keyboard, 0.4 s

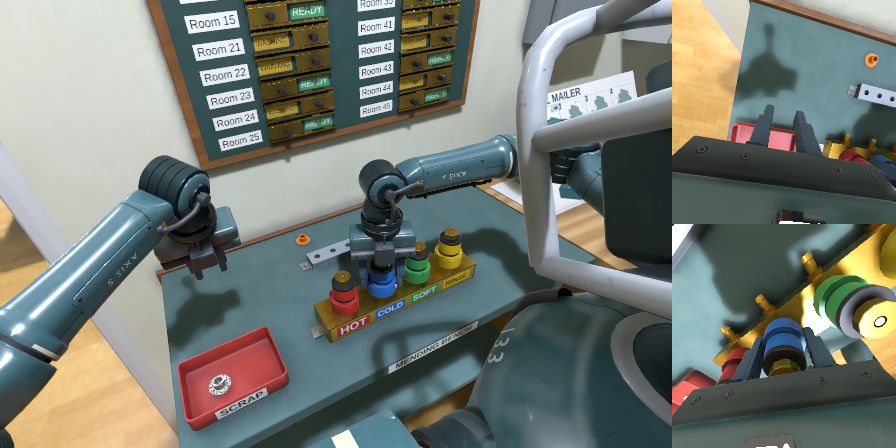R 55 485 475, 1 100 -2, 100 -1 3, 53. L -237 390 430, -16 93 34, 90 0 44, 29. Base. Camera 552, -4 59 81, 100 7 0

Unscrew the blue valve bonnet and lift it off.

R> r2 q46 j1 x8
